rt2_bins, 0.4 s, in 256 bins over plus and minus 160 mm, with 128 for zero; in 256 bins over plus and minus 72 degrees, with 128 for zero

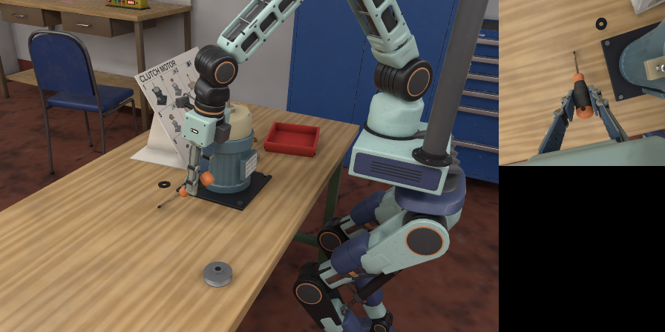R 399 398 112, 17 0 -99, -4 -100 0, 31. Base. Camera -41 1136 606, 35 -82 -46, -91 -41 4

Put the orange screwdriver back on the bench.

0 103 129 82 128 139 128 255 128 128 128
